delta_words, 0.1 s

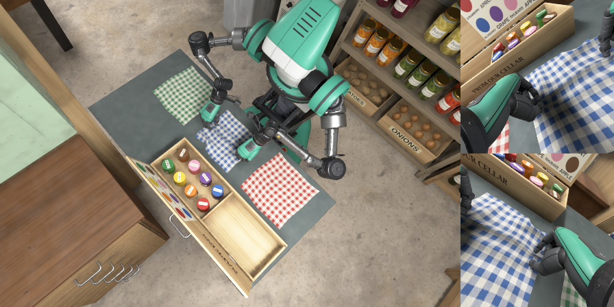R -22 1249 636, 10 99 -10, -71 0 -71, 8, tips 15 29 125, 16 60 126, 6 43 74, -10 40 66, -21 39 59. L 109 1252 501, -9 99 11, 75 0 66, 0, tips 16 -38 121, 17 -54 122, 6 -43 71, -10 -40 64, -21 -39 57. Base. Camera 1264, 4 93 37, 100 -5 0

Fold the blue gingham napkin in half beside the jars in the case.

R down 4 tipaway 0 close 2t500499499i500494500m500500500r500500500l500500500 L down 2 near 1 tipaway 0t501490496i501509497m500500498r500500498l501500498 B500500500
